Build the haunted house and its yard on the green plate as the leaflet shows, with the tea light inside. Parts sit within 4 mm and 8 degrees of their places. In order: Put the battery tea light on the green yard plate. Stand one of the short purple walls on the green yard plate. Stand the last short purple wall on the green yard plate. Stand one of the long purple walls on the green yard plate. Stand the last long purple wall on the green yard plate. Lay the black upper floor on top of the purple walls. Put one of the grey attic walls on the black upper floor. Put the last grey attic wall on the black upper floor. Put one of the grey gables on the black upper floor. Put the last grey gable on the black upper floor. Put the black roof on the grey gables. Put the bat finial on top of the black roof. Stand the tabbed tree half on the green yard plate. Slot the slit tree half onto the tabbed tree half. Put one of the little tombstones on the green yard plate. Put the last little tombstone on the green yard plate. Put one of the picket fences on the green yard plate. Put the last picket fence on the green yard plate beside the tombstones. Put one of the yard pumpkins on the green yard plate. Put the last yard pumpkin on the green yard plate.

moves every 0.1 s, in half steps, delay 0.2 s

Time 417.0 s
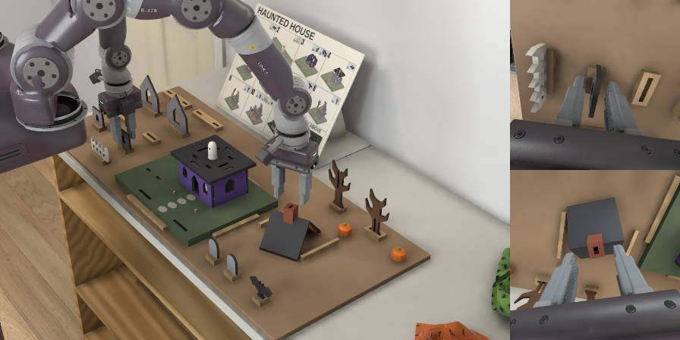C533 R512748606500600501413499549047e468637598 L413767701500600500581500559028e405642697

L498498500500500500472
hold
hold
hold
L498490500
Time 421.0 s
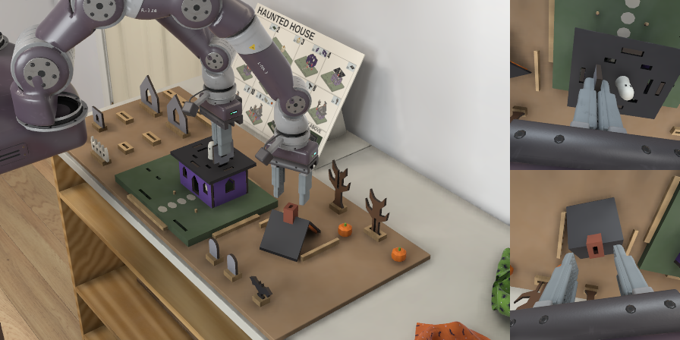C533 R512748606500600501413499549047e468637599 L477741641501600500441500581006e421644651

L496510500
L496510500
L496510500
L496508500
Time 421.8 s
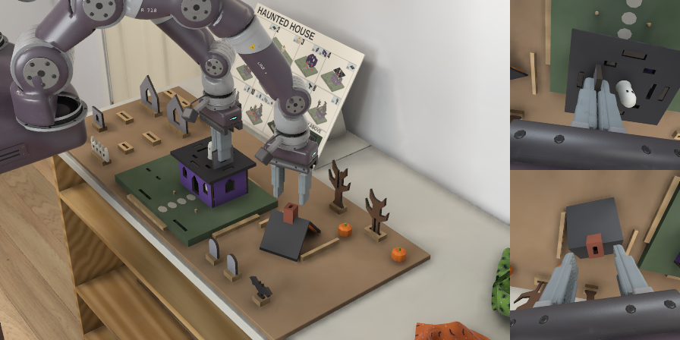C533 R512748606500600501413499549047e468637599 L477744641501600500441501581006e421647651

hold
L496498500
L496490500
L496474500
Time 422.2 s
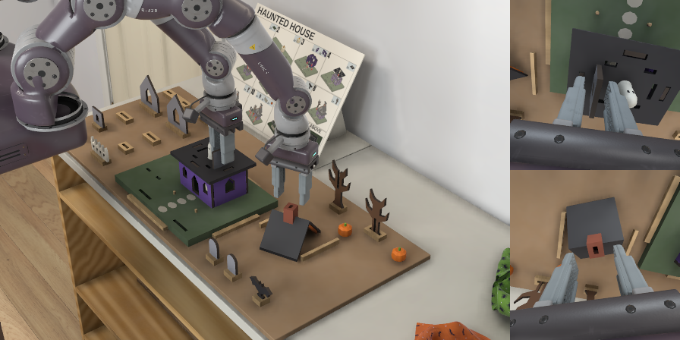C533 R512748606500600501413499549047e468637599 L477745641501600500441500581028e421647651

L494458504500502500500
L489446511500504500500
L470454529500510500500
L442472555500520500500
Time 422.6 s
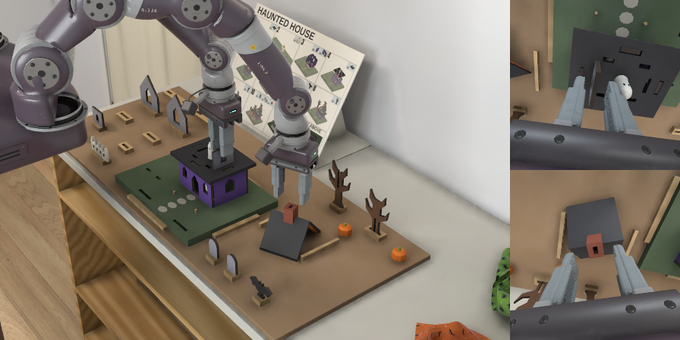C533 R512748606500600501413499549047e468637599 L476739641501600500442501581028e420643652

L422492579500530500500
L411506590500538502500
L408516594502544502500
L406520594502548502500
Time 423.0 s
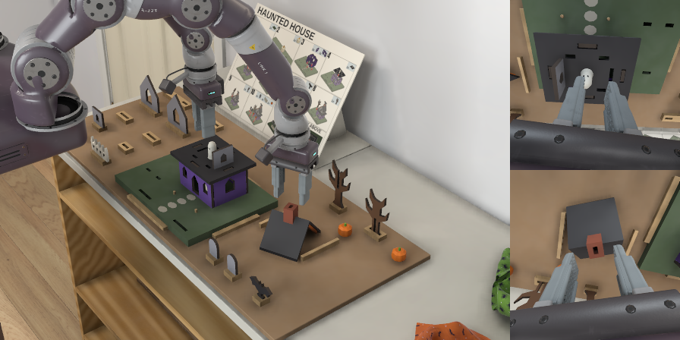C533 R512748606499600501413499549047e468637599 L465735654501600500456501590028e416630658

L404522594500552502500
L406522594500554502500
L406522594502556500500
L406522594502558500500
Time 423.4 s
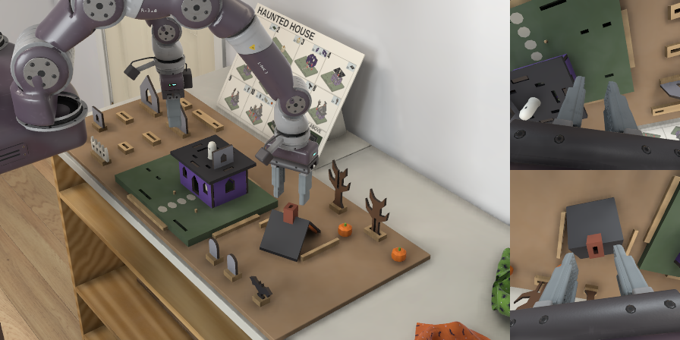C533 R512748606499600501413499549047e468637598 L446739673501600499489501599028e411623669

L406522594502558500500
L406522594502558502500
L406522594502556502500
L406522594502554502500
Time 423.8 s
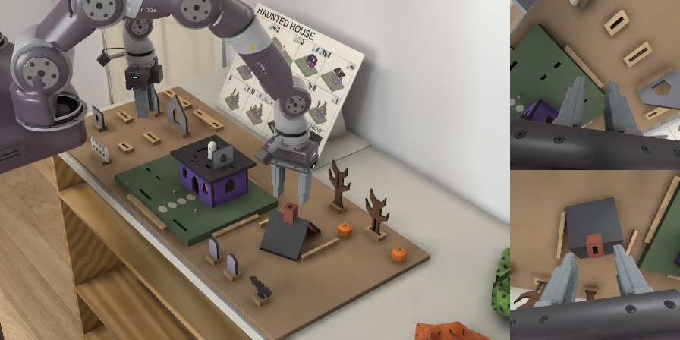C533 R512748606500600501413499549047e468637598 L427744692501600500529500596028e405622683

L408524594502550500500
L406526594500548500500
L409530590500544500500
L413536588502538500500
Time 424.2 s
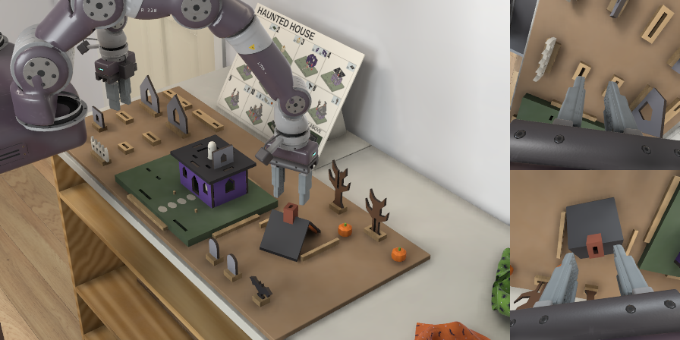C533 R512748606500600501413499549047e468637598 L409749712501600500563500578028e397624701

L429548568502528500500
L456560544502518500500
L478562522502510500500
L491552507
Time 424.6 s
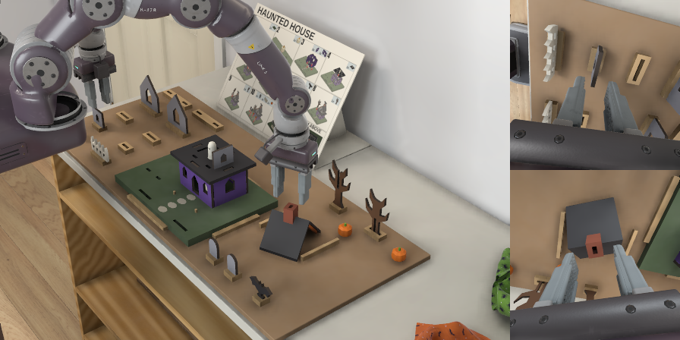C533 R512748606500600500413499549047e468637598 L394758728500600500579500561028e386631717

L498534502
hold
L498502500
L498500500500500500500
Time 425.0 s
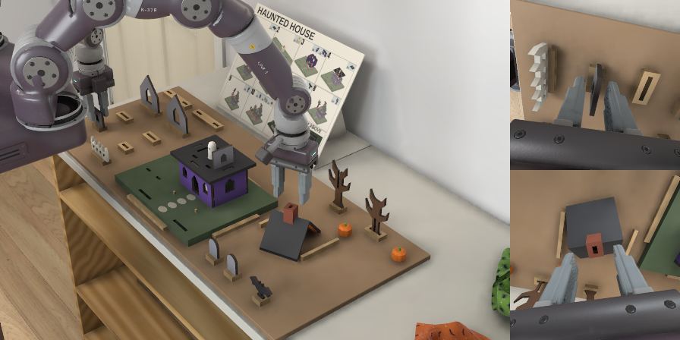C533 R512748606500600500413499549047e468637598 L392767729500600500581500559028e386641722

hold
hold
L498498498500500500472
hold
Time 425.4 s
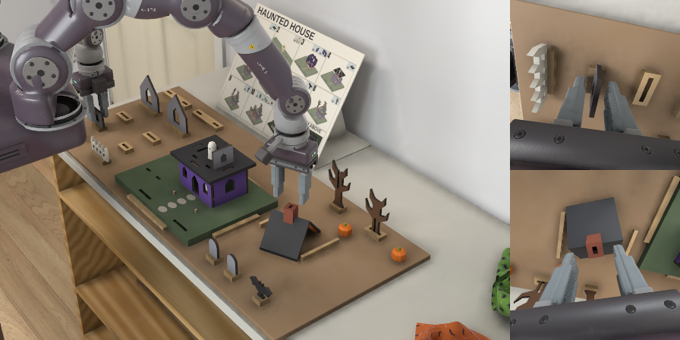C533 R512748606500600500413499549047e468637598 L392767729500600500581500559028e386642722

hold
hold
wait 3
L500498500
L500490500
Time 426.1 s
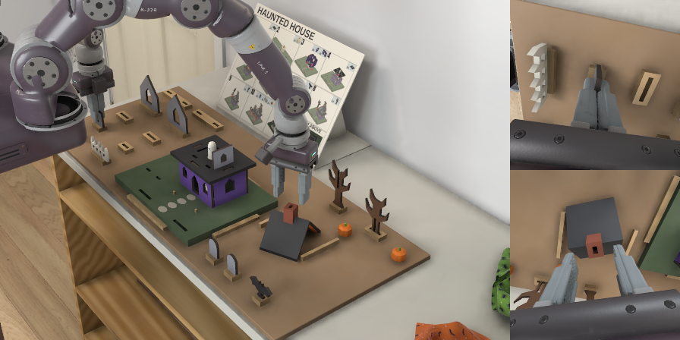C533 R512748606500600500413499549047e468637598 L392767729500600501581500559006e386642722

L500476502
L507460493500496500500e498464480
L520448480500488500500e505454465
L540446456500476500500
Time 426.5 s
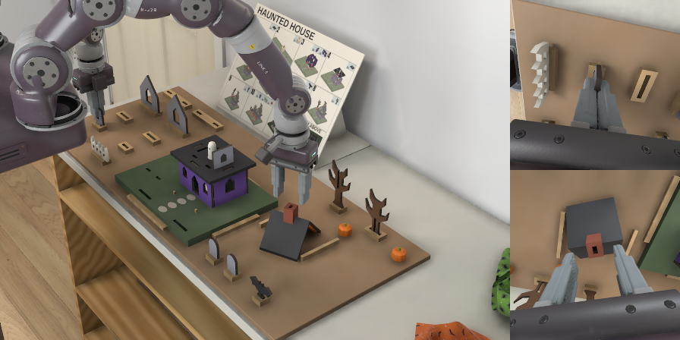C533 R512748606500600500413499549047e468637598 L392764730500600500581500559006e386640721

L565450434500464500500
L579460419500454500500
L587468412498448500500
L589474412498442498500
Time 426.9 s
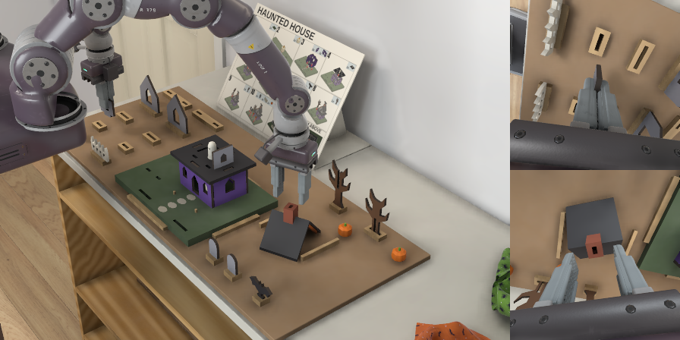C533 R512748606500600500413499549047e468637598 L403754719500600501568499574006e390630711

L589474410498436498500
L589474412498434498500
L589476410498432500500
L591476410498432500500
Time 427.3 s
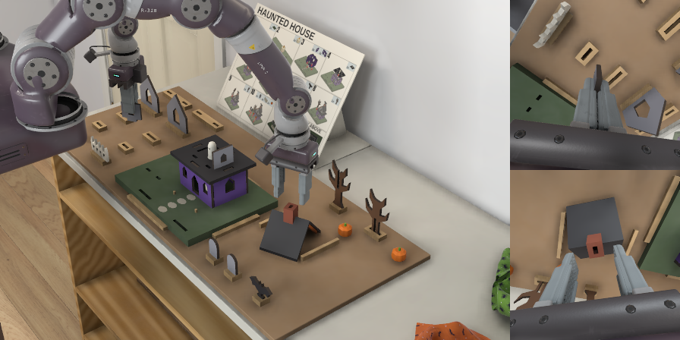C533 R512748606500600500413499549047e468637598 L421748701500600501531499595006e401625694

L591476410498434498500
L591474412500436498500
L589476412498440498500
L589476412498444498500
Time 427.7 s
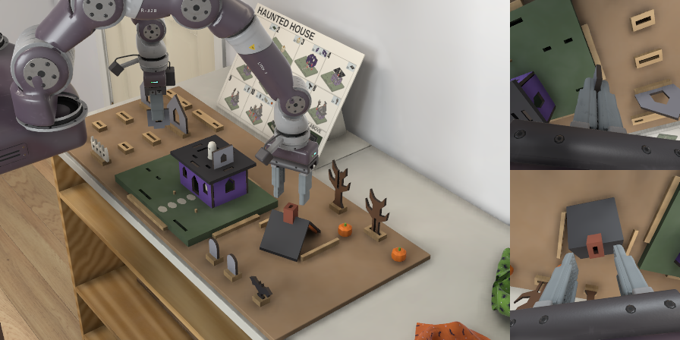C533 R512748606500600500413499549047e468637598 L439743683500600501485499599006e408624679

L585478415498452498500
L576484423500462498500
L559494441498474498500
L537504463498484498500
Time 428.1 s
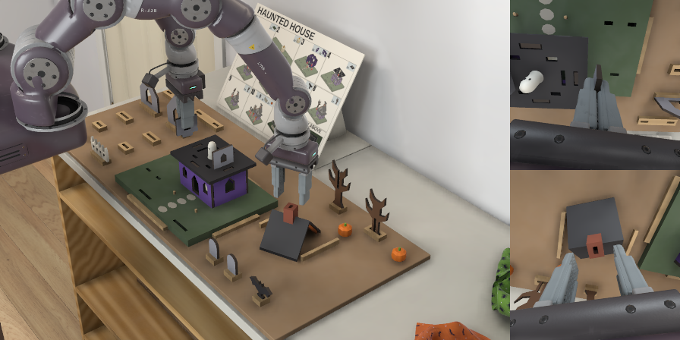C533 R512748606500600500413499549047e468637598 L457738665500600501449499586006e413627666

L515516483
L502518496
hold
hold
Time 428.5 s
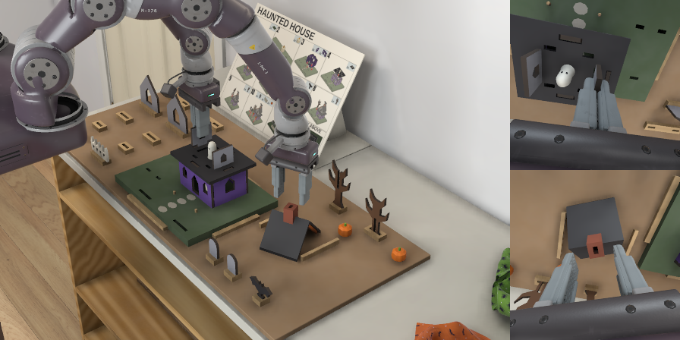C533 R512748606500600501413499549047e468637599 L464740658500600500441500581006e416632661

hold
L498502500
L498508500
L498510500
L496510500
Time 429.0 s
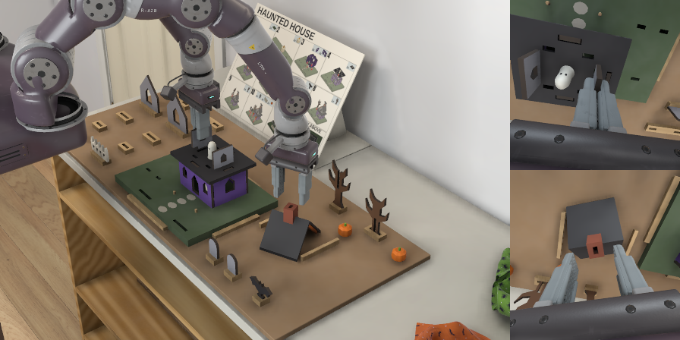C533 R512748606500600501413499549047e468637598 L464741658500600500441500581006e417634661

L496510500
L496512500
L498508500
hold
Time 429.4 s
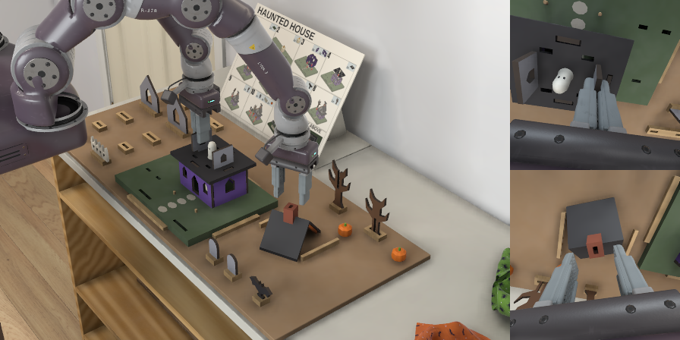C533 R512748606500600501413499549047e468637598 L464743658500600500441500581006e417635661

L498500500
hold
L498500500500500500522
hold
hold
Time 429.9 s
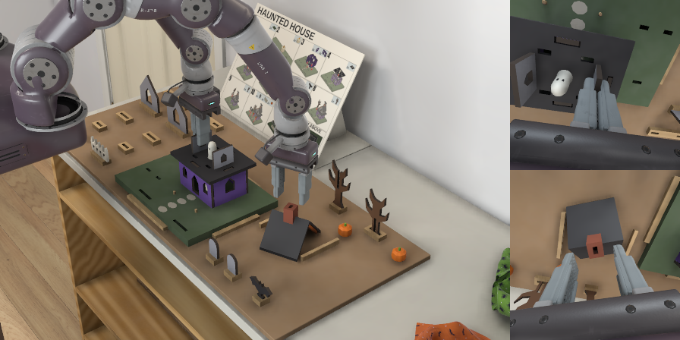C533 R512748606500600501413499549047e468637599 L464744658500600500441500581006e418636661

hold
L496494500
L496480500
L496464502
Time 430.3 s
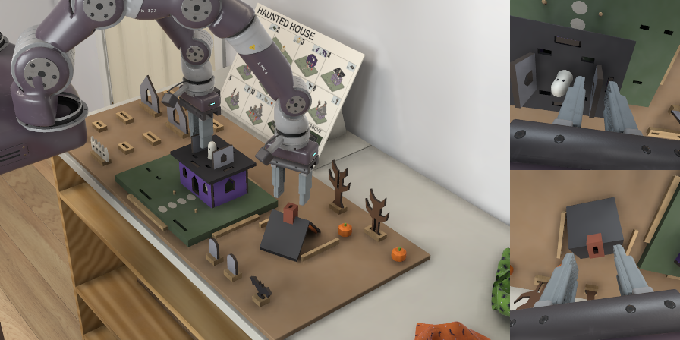C533 R512748606500600501413499549047e468637598 L464745658500600500441500581028e418637661

L495452510500506498500
L490448527500516500500
L479462562500534500500
L468480595500554500500
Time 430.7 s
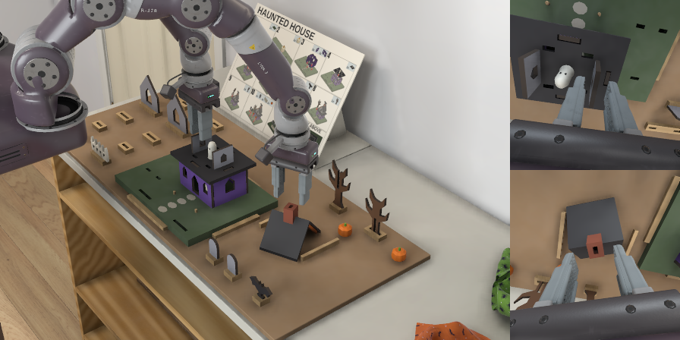C533 R512748606500600501413499549047e468637598 L464739659501600500442501582028e416632662

L462498616500572500500
L460508622502584500500
L460514620502590500500
L462514616502592500500
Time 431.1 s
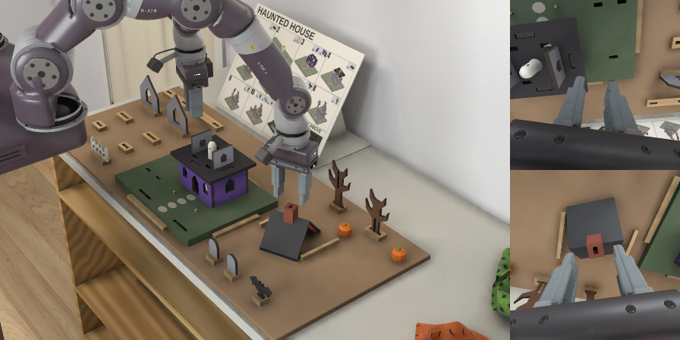C533 R512748606500600501413499549047e468637599 L459734676501600499474501597028e412625672

L460516616502592502500
L460518620502590500500
L460526620502584500500
L463536611502570500500
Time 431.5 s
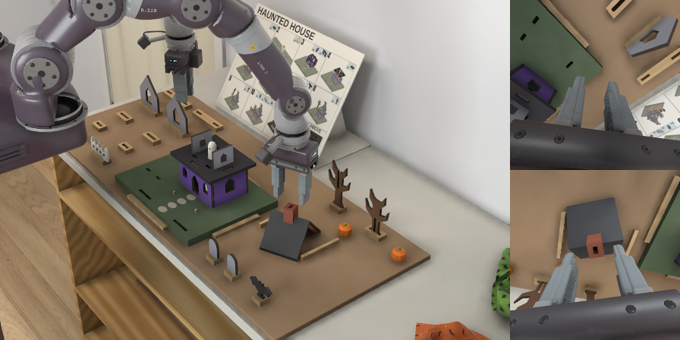C533 R512748606500600501413499549047e468637598 L452737700501600500538500593028e410626687

L473550581502550500500
L484558544502528500500
L491556517502512500500
L494546504
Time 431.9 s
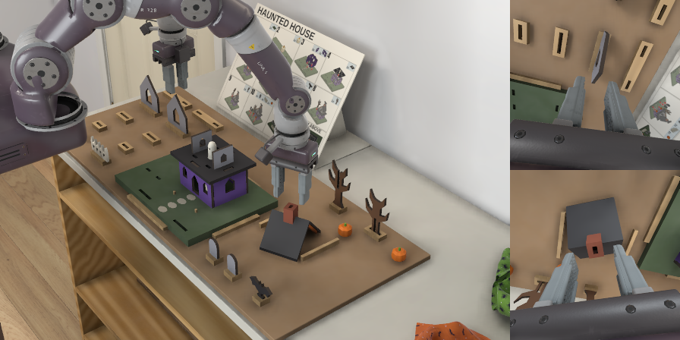C533 R512748606500600500413499549047e468637598 L445744722500600499578500563028e407633701

L496526500
hold
L498500500
hold
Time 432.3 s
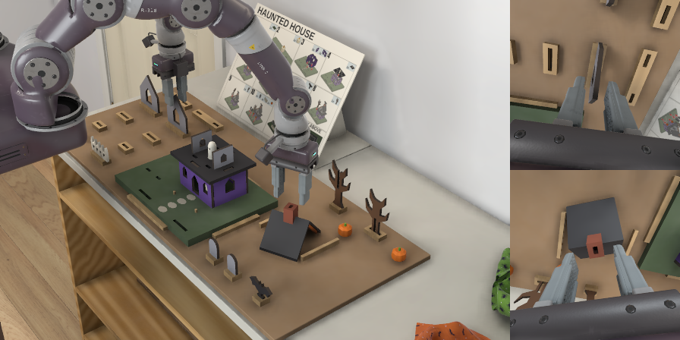C533 R512748606500600501413499549047e468637598 L444754724500600500581500559028e408641703

hold
hold
hold
L500498500
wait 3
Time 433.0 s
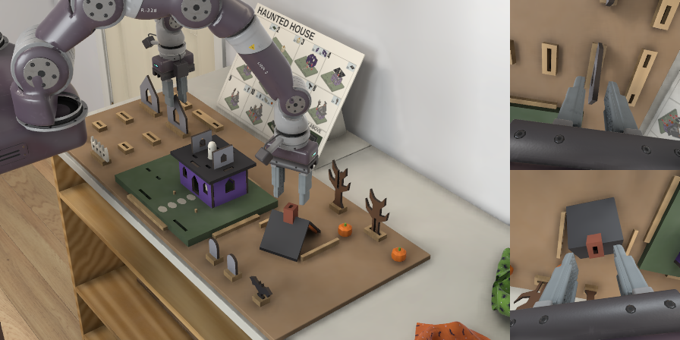C533 R512748606500600501413499549047e468637598 L444754724500600500581500559028e408641703

L496500500500500500472
hold
hold
L498498500
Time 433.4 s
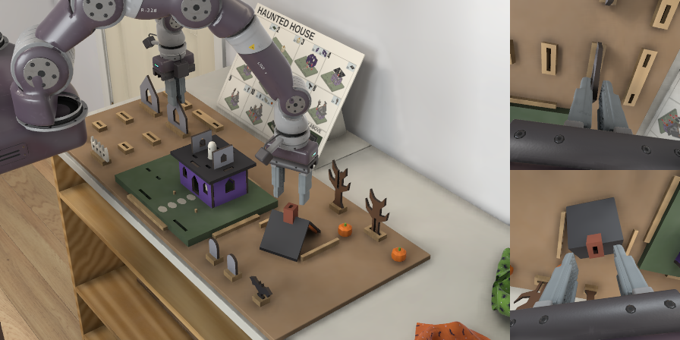C533 R512748606500600501413499549047e468637598 L444754724500600500581500559005e409642703

hold
L496498498
L496490498
L496474498
L503452490
L512434471
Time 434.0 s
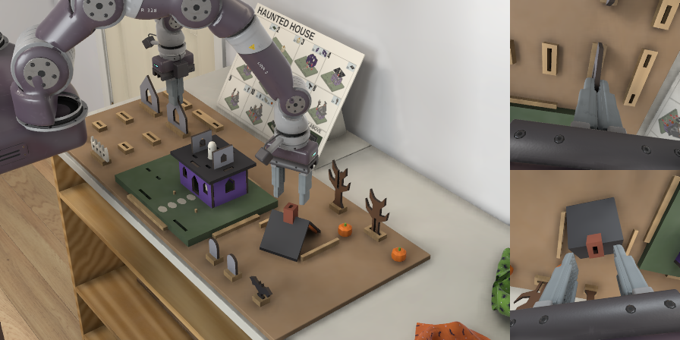C533 R512748606500600500413499549047e468637598 L444754724500600500581500559005e408641703

L524426446
L535430419
L546440400
L551448391
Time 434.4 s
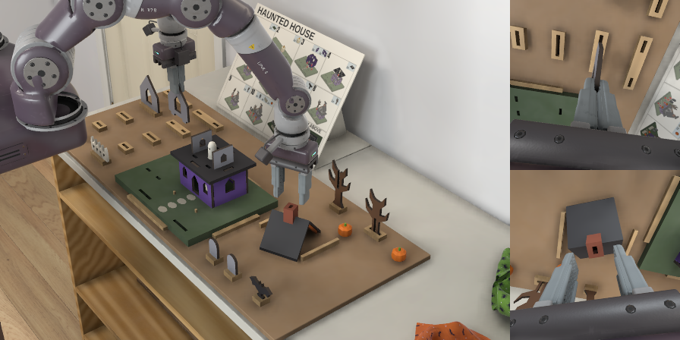C533 R512748606500600500413499549047e468637598 L447742718500600501581499559005e407631698

L555454391
L557460391
L559464393
L561468390
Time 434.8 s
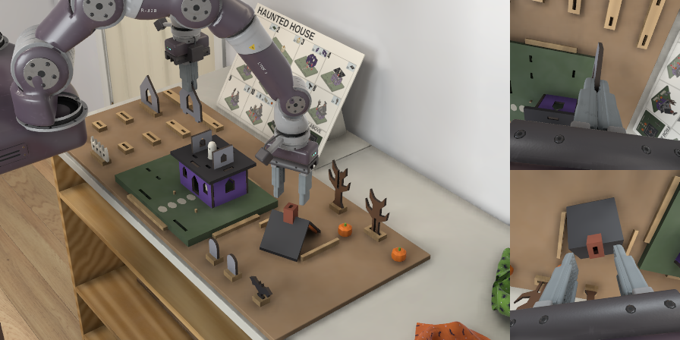C533 R512748606500600500413499549047e468637598 L457731697500600501581499559005e410625683

L559474389
L557482387
L547492396
L533506411
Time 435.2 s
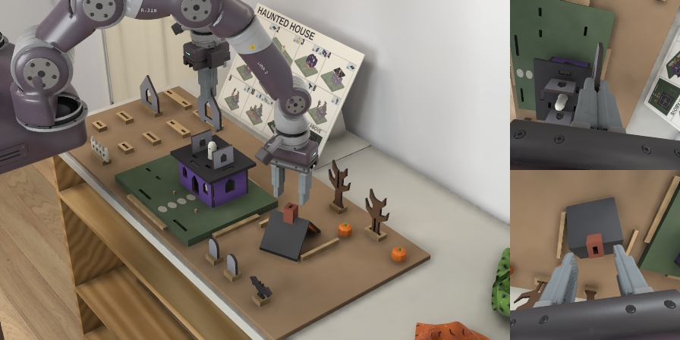C533 R512748606500600500413499549047e468637598 L470724674500600501581500559005e414626670

L517518438
L505526469
L499522492
L498512500
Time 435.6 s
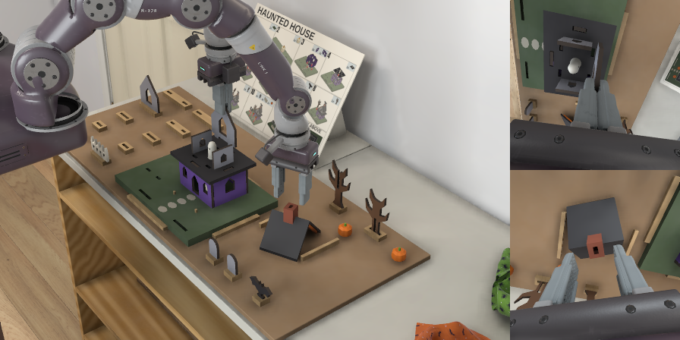C533 R512748606500600501413499549047e468637599 L477725655500600500581500559005e418633660

hold
hold
hold
L492500499
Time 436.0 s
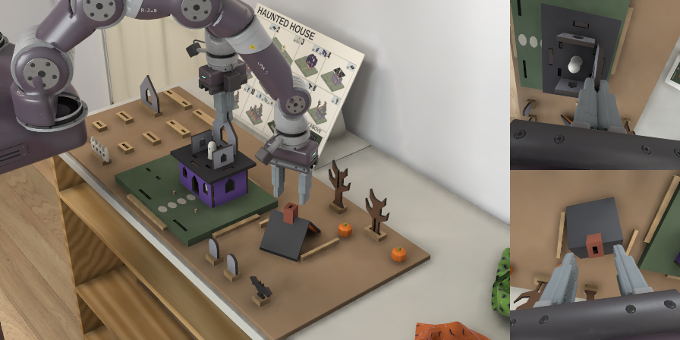C533 R512748606500600501413499549047e468637599 L478728654500600500581500559005e419635660

L490502497
L490502497
L494502499
L496506500
L498508502
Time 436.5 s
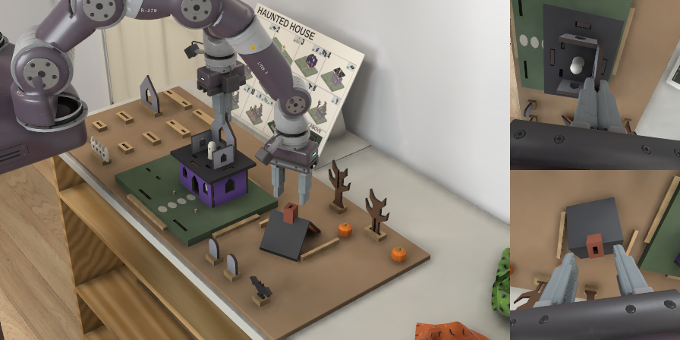C533 R512748606500600501413499549047e468637599 L477729654500600500581500559005e418635659

L498512502
L496512500
hold
hold
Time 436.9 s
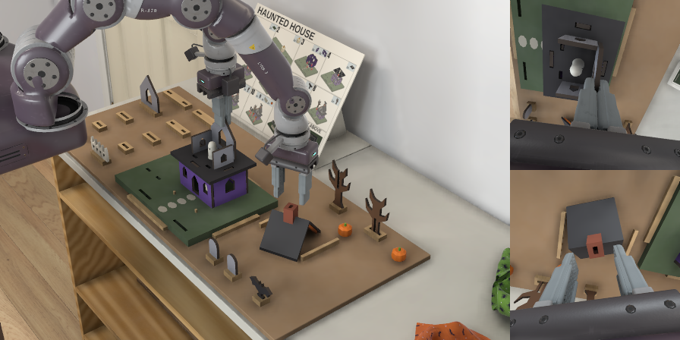C533 R512748606500600501413499549047e468637599 L477731654500600500581500559005e419636659

hold
L498500500
hold
hold
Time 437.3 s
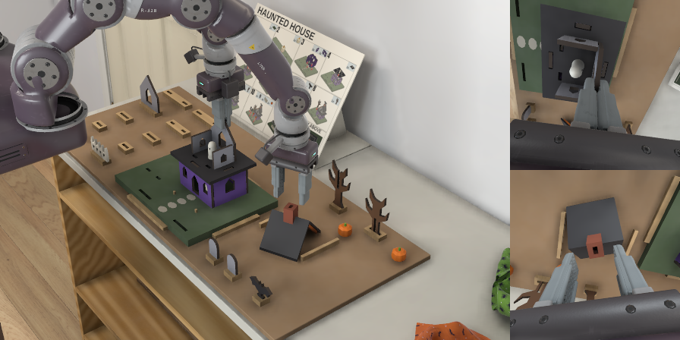C533 R512748606500600501413499549047e468637599 L477732654500600500581500559005e419636659

hold
hold
L496500500500500498523
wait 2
L498496500500500500500
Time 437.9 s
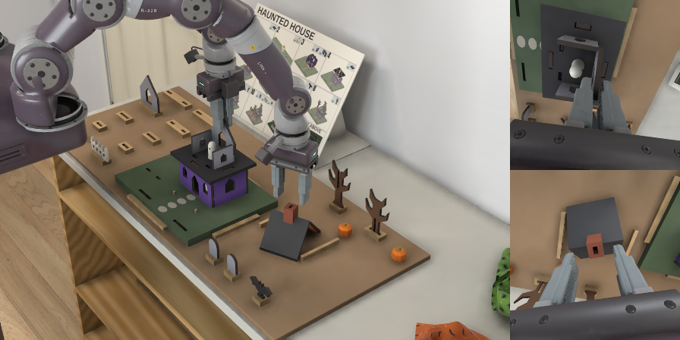C533 R512748606500600501413499549047e468637598 L477732654501600500581499559026e419637659

L498488500
L498474500
L496458504
L491448513
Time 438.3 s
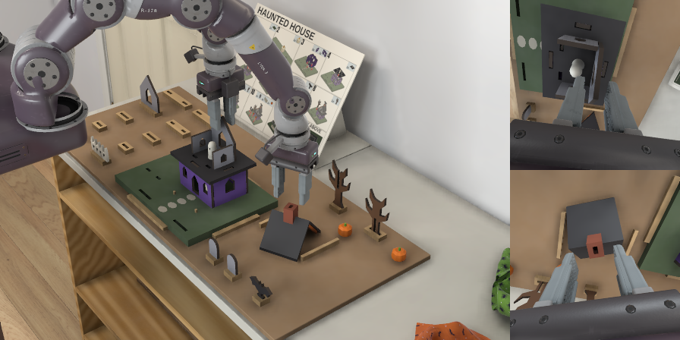C533 R512748606500600501413499549047e468637599 L477731654501600500581500559028e419636659

L479454534
L460472568
L444494595
L437510610
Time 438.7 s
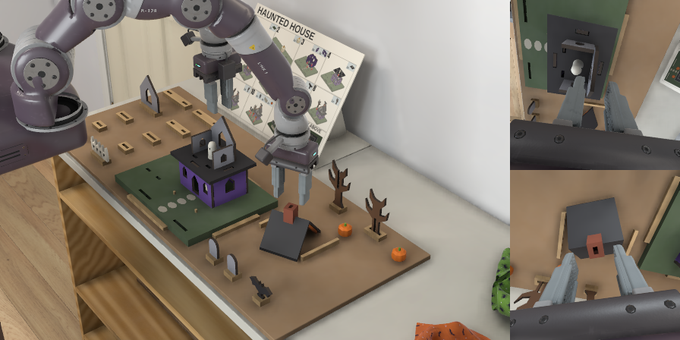C533 R512748606500600501413499549047e468637599 L474722659501600500581499559028e416629661

L433518616
L432522618
L431524616
L433526616
